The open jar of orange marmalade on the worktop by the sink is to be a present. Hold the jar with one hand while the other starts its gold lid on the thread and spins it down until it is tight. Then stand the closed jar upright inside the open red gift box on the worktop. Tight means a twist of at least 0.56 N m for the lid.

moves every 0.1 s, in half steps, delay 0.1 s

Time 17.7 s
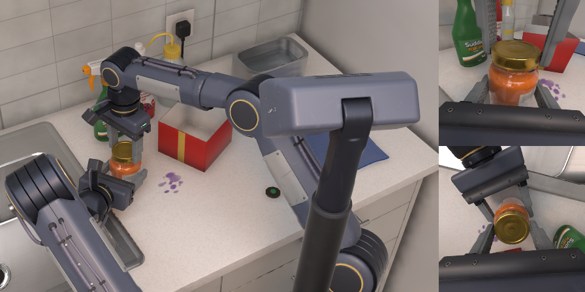C544 R466785538500600500422500562060e531711496 L467799541535524591593500464071e444719446

R505482502 L480478439
R504460500 L475474428498500501500
R509434505503500501500 L478470423491496504500
R519420514 L483462421483492505500
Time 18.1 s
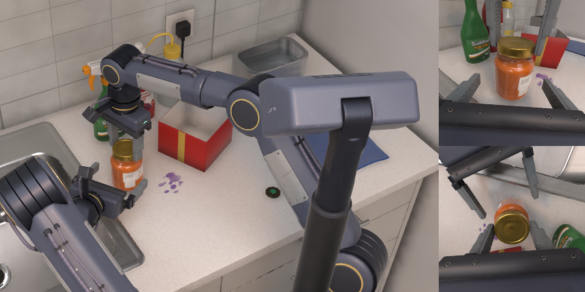C544 R466782538500600500421500561060e532711496 L463796531535524591593500464110e443713438

R538412530503500503500 L488460427474490506500
R554420543 L494460436471488507500
R562428553 L499462444469486508500
R565438554503500501500 L503464449467488509500
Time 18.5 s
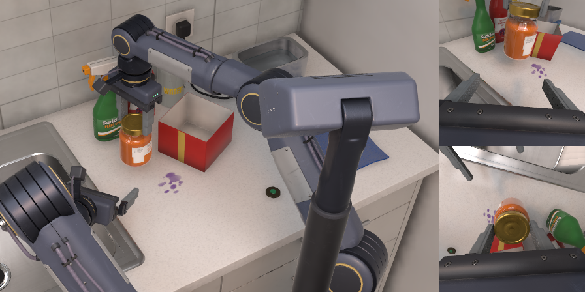C544 R472766544499600502421498561060e537707496 L460788516527540588596498471110e450699422

R571446558 L502466452469488508500
R576456560503500501500 L499468455473488509500
R575474565 L500476468479490506500
R578486566503500501500 L500482478485494506500
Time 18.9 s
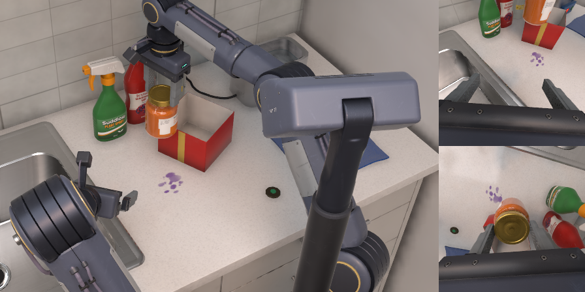C544 R486756556498600503421497561060e544705500 L460781506517559579598499480110e460690406

R572496562 L502492488493496503500
R562498548503500501500
R545498536 L501500497
R531496524
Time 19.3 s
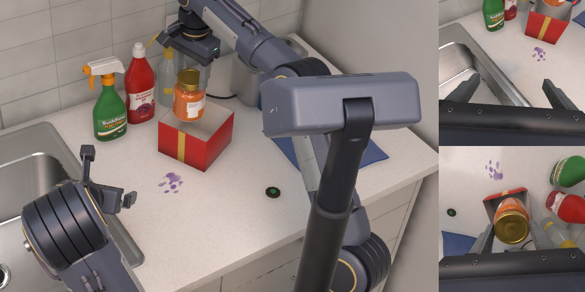C544 R502755569498600504421496561060e551705505 L459779503512564576599500484110e463688402

R515496511
R507496501
hold
hold
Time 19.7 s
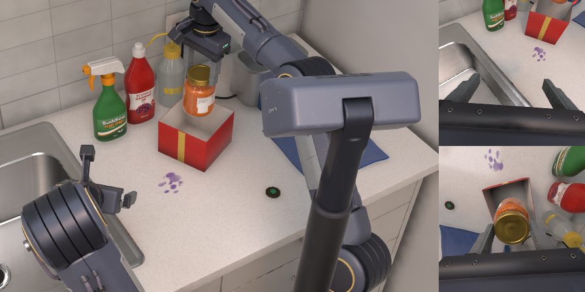C544 R505755572498600504421496561060e552706506 L459779503513564576599500483110e463688402

hold
hold
R500496496
R500496496501502502500
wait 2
R501514497
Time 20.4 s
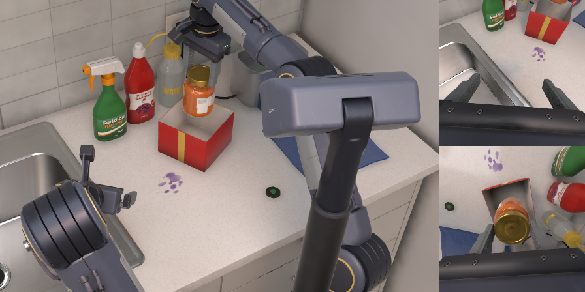C544 R505755572497600504421495562060e553705506 L459779503513564576599500483110e463688402

R499536498499500498500
R500562500497500497500
R501574502497500497500
R501582502495500498500
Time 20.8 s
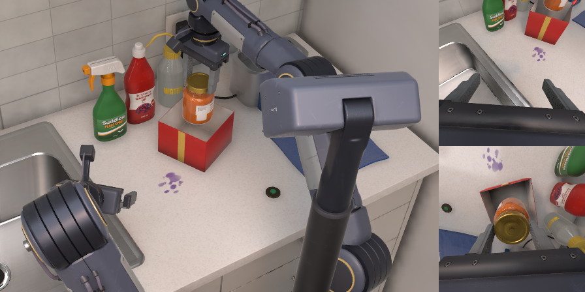C544 R504763572498600504421496562060e552706507 L459779503513564576599500483110e463688402

R500578500497500497500
R500562500497500497500
R502544499
R502528499
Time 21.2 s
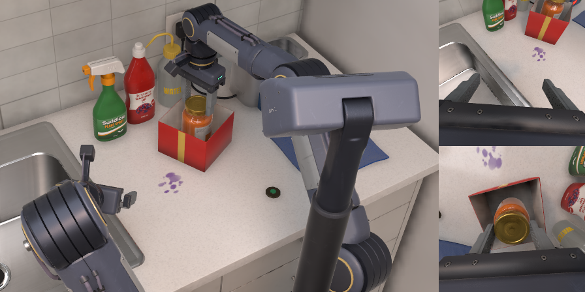C544 R504779573500600501421500562060e551710510 L459779503513564576599500483110e463688402

R501518497
hold
R501500497
hold
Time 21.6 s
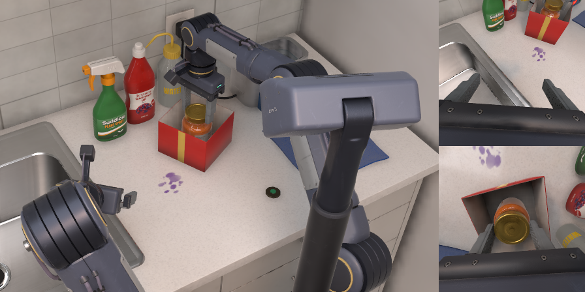C544 R504784573500600500421500562060e550711511 L459779503513564576599500483110e463688402

hold
R501496497
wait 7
R501498497500500500522
hold
hold
hold
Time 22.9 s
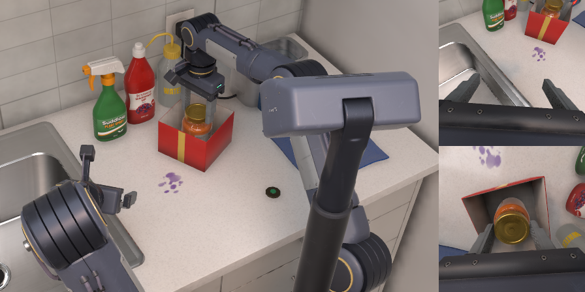C544 R504784573500600500421500562068e550711511 L459779503513564576599500483110e463688402

hold
hold
R502496499
R502480499
R501460497
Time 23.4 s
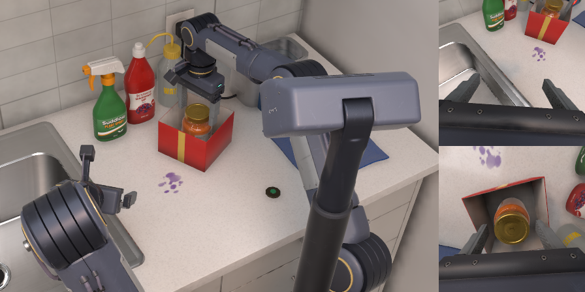C544 R504784573500600500421500562082e550711511 L459779503513564576599500483110e463688402

R503436492505500502500
R507422486511500506500
R516424476524500516500
R522438468535500523500
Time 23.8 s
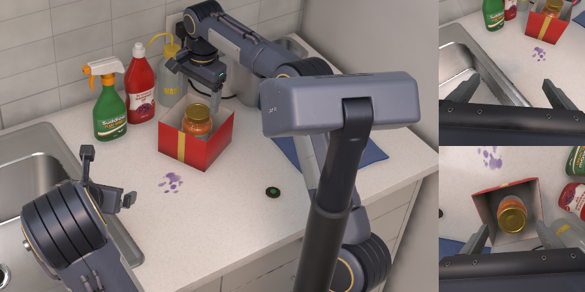C544 R505771571497600506421494562082e556702503 L459779503513564576599500483110e463688402

R526450462538500524500
R522460463535500523500
R517474474526498517500
R512484482518498512500
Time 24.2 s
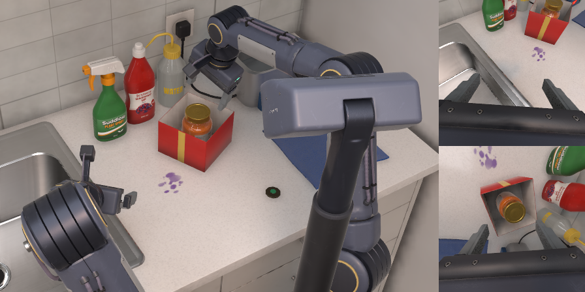C544 R509762565483594528424469557082e570691491 L459779503513564576599500483110e463688402

R506492489509500505500
hold
R501498497
hold
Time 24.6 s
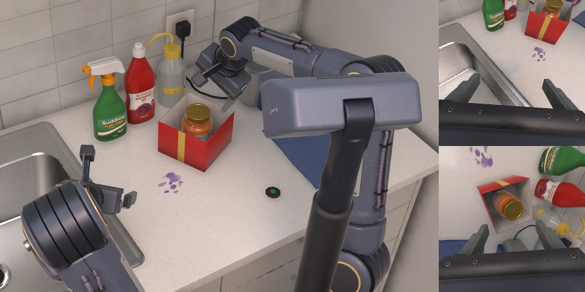C544 R510760563478591536426460554082e576688486 L459779503513564576599500483110e463688403

hold
hold
hold
hold
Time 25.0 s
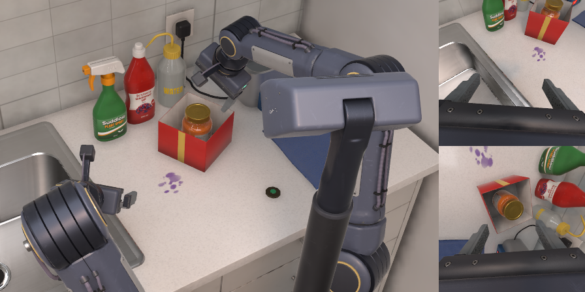C544 R510760563478591536426461554082e576688486 L459779503513564576599500483110e463688402

hold
hold
hold
hold
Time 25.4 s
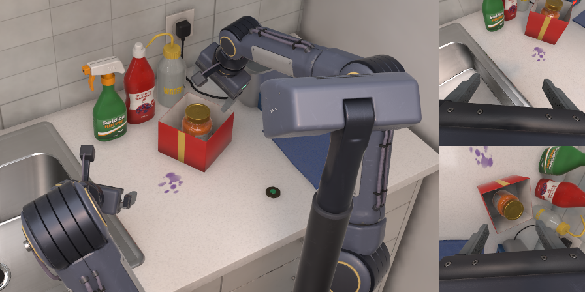C544 R510760563478591536426461554082e576688486 L459779503513564576599500483110e463688402

done
